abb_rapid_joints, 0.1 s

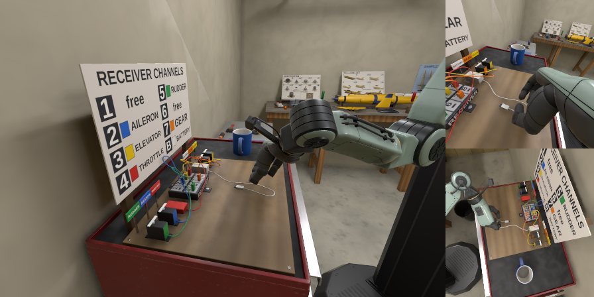R joints 0 24 87 -47 -111 121, 626 -172 46, 34 -28 -90, -64 -77 0, 3, tips 22 41 129, 24 73 131, 8 52 89, -13 49 80. Torso joints 769. Camera 888 269 345, -33 -86 -38, -93 37 -2
MoveAbsJ [0.2,24.2,86.9,-47.4,-111.1,120.7], vmax, fine, tool0;
g_MoveTo 2.7;
Set_thumb [22.3,40.6,128.6];
Set_index [24.0,72.8,130.5];
Set_middle [8.0,52.1,89.3];
Set_ring [-13.3,48.7,79.9];
Set_torso [769.1];

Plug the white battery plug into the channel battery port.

MoveAbsJ [0.4,24.6,83.4,-46.9,-109.8,124.7], vmax, fine, tool0;
g_MoveTo 2.9;
Set_thumb [22.2,40.7,128.6];
Set_index [23.5,73.3,130.2];
Set_middle [8.0,52.0,89.9];
Set_ring [-13.3,48.7,80.0];
